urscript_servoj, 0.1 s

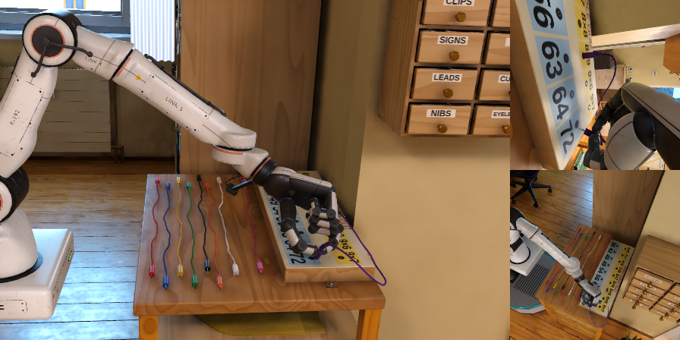R joints 4 18 108 -95 22 38, 739 -156 841, 21 -69 -70, 96 29 0, 0, tips 25 53 154, 26 78 157, 9 64 88, -14 61 79, -31 59 72. Torso joints 332. Base. Camera 454 -1250 1438, 12 93 -35, 99 -11 5
servoj([0.0646, 0.3118, 1.8804, -1.6591, 0.3860, 0.6563])
rq_move(255)
set_thumb([0.025, 0.053, 0.154])
set_index([0.026, 0.078, 0.157])
set_middle([0.009, 0.064, 0.088])
set_ring([-0.014, 0.061, 0.079])
set_little([-0.031, 0.059, 0.072])
set_torso([0.332])
set_base([0.000, 0.000, 0.0000])

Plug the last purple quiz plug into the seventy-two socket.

servoj([0.0509, 0.3078, 1.8893, -1.6683, 0.4000, 0.6658])
set_thumb([0.027, 0.061, 0.150])
set_index([0.027, 0.071, 0.153])
set_base([0.000, 0.000, -0.0001])
